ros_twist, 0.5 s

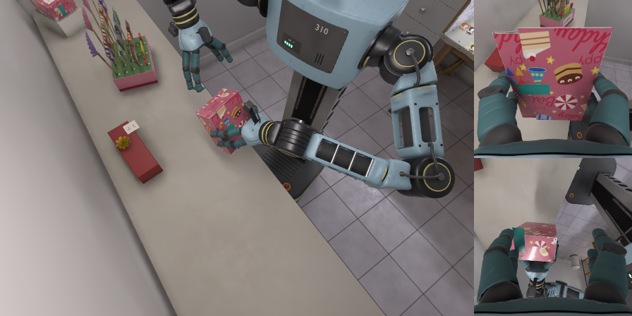R 349 -152 1140, 0 38 -93, -100 -9 -3, 112, tips 19 -66 131, 19 66 131, -19 66 131, -19 -66 131. L 393 -27 1053, 1 -83 -55, -100 -1 -1, 111, tips 19 61 131, 19 -67 130, -19 -65 131, -19 61 131. Base. Camera 683 261 1680, -31 -30 -90, -67 75 -2

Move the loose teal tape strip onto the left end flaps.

right_twist: {linear: {x: -0.032, y: 0.045, z: -0.012}, angular: {x: 0.04, y: 0.00, z: 0.01}}
right_gripper: {position: 0.112}
right_thumb: {thumb_x: 0.000, thumb_y: 0.000, thumb_z: 0.000}
right_index: {index_x: 0.000, index_y: 0.000, index_z: 0.000}
right_middle: {middle_x: 0.000, middle_y: 0.000, middle_z: 0.000}
right_ring: {ring_x: 0.000, ring_y: 0.000, ring_z: 0.000}
left_twist: {linear: {x: 0.000, y: 0.000, z: 0.000}, angular: {x: 0.00, y: 0.00, z: 0.00}}
left_gripper: {position: 0.096}
left_thumb: {thumb_x: 0.000, thumb_y: 0.000, thumb_z: 0.000}
left_index: {index_x: 0.000, index_y: 0.000, index_z: 0.000}
left_middle: {middle_x: 0.000, middle_y: 0.000, middle_z: 0.000}
left_ring: {ring_x: 0.000, ring_y: 0.000, ring_z: 0.000}
cmd_vel: {linear: {x: 0.000, y: 0.000}, angular: {z: 0.000}}
